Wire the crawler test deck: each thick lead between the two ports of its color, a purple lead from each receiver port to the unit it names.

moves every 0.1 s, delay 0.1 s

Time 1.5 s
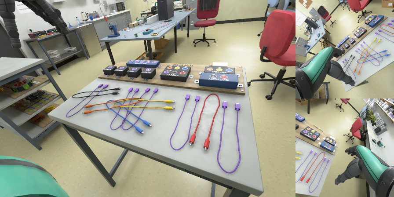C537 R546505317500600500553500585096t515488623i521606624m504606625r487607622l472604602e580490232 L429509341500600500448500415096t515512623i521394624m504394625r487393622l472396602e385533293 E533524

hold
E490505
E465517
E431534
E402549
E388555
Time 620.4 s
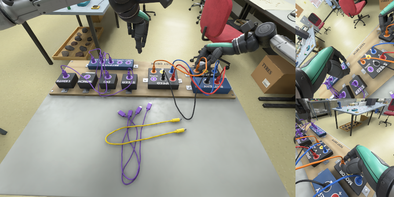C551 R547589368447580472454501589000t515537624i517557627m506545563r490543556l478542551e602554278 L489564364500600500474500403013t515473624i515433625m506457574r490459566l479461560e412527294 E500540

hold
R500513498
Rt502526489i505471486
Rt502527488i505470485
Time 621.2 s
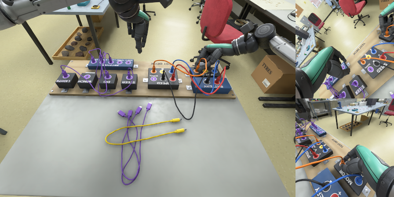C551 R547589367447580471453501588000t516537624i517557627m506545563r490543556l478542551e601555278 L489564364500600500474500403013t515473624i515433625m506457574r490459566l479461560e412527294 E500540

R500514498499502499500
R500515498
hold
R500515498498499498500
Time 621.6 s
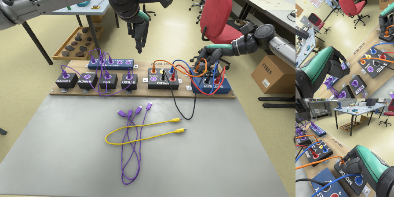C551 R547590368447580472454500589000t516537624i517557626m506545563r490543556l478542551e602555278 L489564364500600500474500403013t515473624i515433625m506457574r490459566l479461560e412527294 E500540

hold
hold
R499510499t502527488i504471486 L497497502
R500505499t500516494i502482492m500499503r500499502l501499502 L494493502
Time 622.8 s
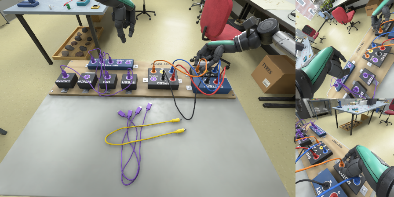C551 R549586368448580470453502588014t515526624i515568625m506544574r490541564l478540558e602552278 L477554362500600502451501413013t515473624i515433625m506457574r490459566l479461560e401526288 E500540

R516454507500499499500l501500501 L485496493502525500500e488505492
R515446504501498497500 L485498492502525500500e489505492
R505440493502495493500l500499501 L486498491503525500500e490506493
R494439479503492488500 L486500490504525500500e490508492
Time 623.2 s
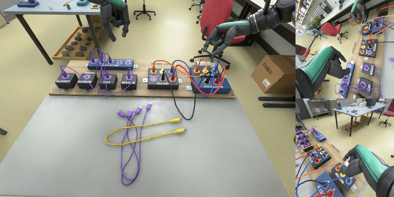C551 R554569370450581470452502588013t515527624i515567626m506544574r490541566l479540559e600545282 L471552359501600504424504435013t515473624i515433625m506457574r490459566l479461560e396529284 E500540

R483441469505488482500 L486502489506524500500
R476444465507485477500 L486501489508524500500
R461458464508483474500 L486504488509523500500
R447471467509482473500e484473513 L487504488510523499500
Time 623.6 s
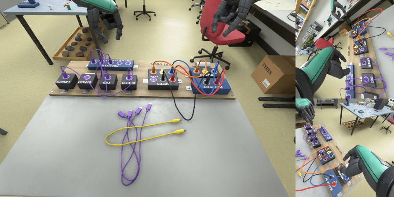C551 R550546360474592471441509580013t515527624i515567626m506544574r490540566l478539560e601534282 L466553355504599512407508463013t515473624i515433625m506457574r490459566l479461560e392532281 E500540

R437485471511483473500e478476516 L487504488511522498500
R433492473514484473500e474479517 L486505488513521498500
R431496473518485475500e470479517 L486504488515520498500
R432499473521487478500 L486505487515519498500
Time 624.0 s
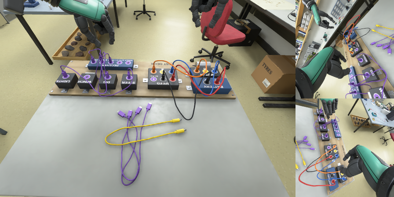C551 R529538348516598486429521567013t515527624i515567626m506544574r490540566l478539560e594523287 L461554351511596526401513495013t515473624i515433625m506457574r490459566l479461560e387536276 E500540

R434506474525488481500 L487503487516518496500
R439520475528490484500 L487506487517518496500
R447537480530491487500 L487506488517518496500
R455550485531492490500e478507511 L486506489518517496500
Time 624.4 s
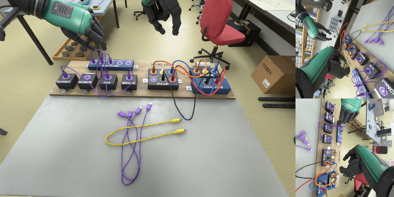C551 R504541339542588522425520562013t515527624i515567626m506544574r490540566l478539560e581518293 L456556347523587542404515523013t515473624i515433625m506457574r490459566l479461560e381541268 E500540

R461558488529493493500e475513512 L486506488518517495500
R463558489526494496500e469516513 L485506487518517495500
R466552490519496498500e465518512 L483506485517516495500
R470546492513497499500e465519510 L481507484515514496500
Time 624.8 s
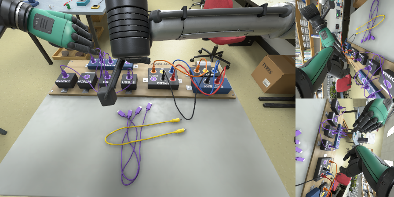C551 R488561334547567558420504560013t515527624i515567626m506544574r490540566l478539560e570522298 L451557342540573556413511547013t515473624i515433625m506457574r490459566l479461560e375543258 E500540

R476537495508498499500e470517507 L482506485512511497500
R481531496505499499500 L485506487507508498500
R488520498 L489504490503504499500
R492513498 L493503493
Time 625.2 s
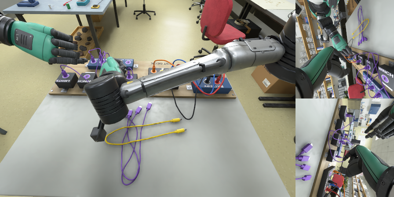C551 R478576332546557568418497558013t515527624i515567626m506544574r490540566l478539560e558528301 L444559336552561560422506562013t515473624i515433625m506457574r490459566l479461560e372543249 E500540

R497505499
R499502499 L499500499500500500500
hold
hold
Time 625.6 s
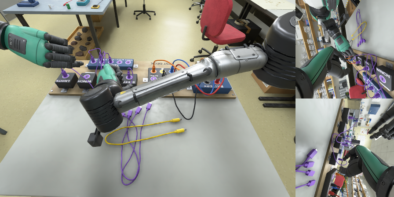C551 R475580331546557568418497558013t515527624i515567626m506544574r490540566l478539560e555530301 L442559334552560560422505563013t515473624i515433625m506457574r490459566l479461560e371542247 E500540

R500500500
B499501497
B495504489
B489510476
B483515462
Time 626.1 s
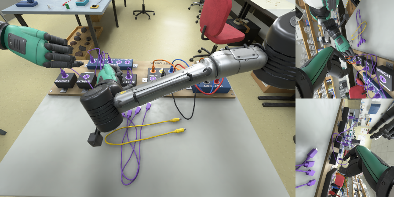C551 R475580331546557568418497558013t515527624i515567626m506544574r490540566l478539560e555530301 L442560334552561560422505563013t515473624i515433625m506457574r490459566l479461560e371542246 E500540

B478521450
B473525439
B470529430
B467531423
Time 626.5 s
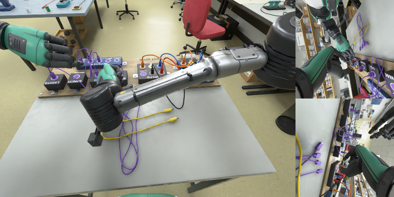C551 R475580331546557568418497558013t515527624i515567626m506544574r490540566l478539560e555530301 L442559334552561560422505563013t515473624i515433625m506457574r490459566l479461560e371542247 E500540

B466533419
B465535417
B465535417
B466534419
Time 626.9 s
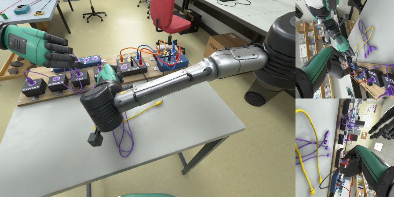C551 R475580332546557568418497557013t515527624i515567626m506544574r490540566l478539560e555531301 L442559334552561560422505563013t515473624i515433625m506457574r490459566l479461560e371542247 E500540

B468531424
B471528431
B474524440
B478520451
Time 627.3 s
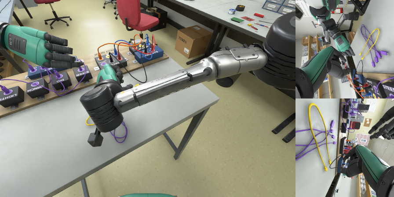C551 R475580332546557568418497557013t515527624i515567626m506544574r490540566l478539560e555531301 L442559334552560560422505563013t515473624i515433625m506457574r490459566l479461560e371542247 E500540

B483515463
B489509476
hold
hold
